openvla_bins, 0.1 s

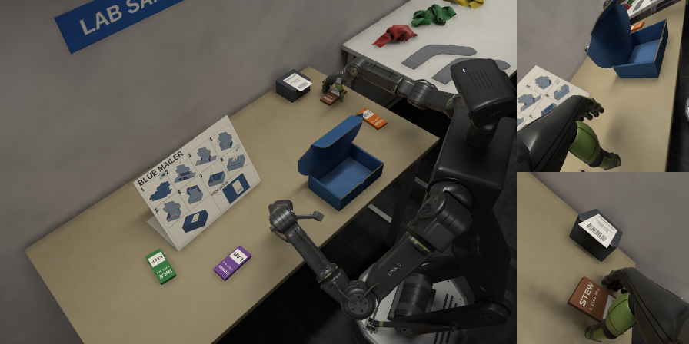R 342 -354 2020, 6 65 75, -69 -51 50, 81, tips 15 -1 124, 21 95 126, 4 95 126, -12 95 122, -27 93 108. L 94 170 1456, 7 61 79, 4 79 -62, 81, tips 15 1 124, 21 -95 125, 4 -95 126, -13 -95 122, -27 -95 107. Base. Camera 2186, -7 -65 -76

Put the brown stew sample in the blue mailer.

128 128 128 128 128 128 216 128 128 128 128 128 128 128 128 128 128 128 128 128 128 128 128 128 128 128 128 128 215 128 128 128 128 128 128 128 128 128 128 128 128 128 128 128 128 128 128
